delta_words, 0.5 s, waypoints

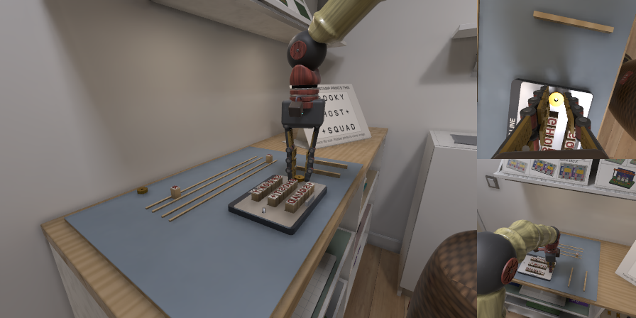R 150 208 522, 1 100 0, 91 -1 -40, 24. Camera 261, -1 31 95, 100 3 0

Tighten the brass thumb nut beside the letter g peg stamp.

R near 1 cw 60 close 9
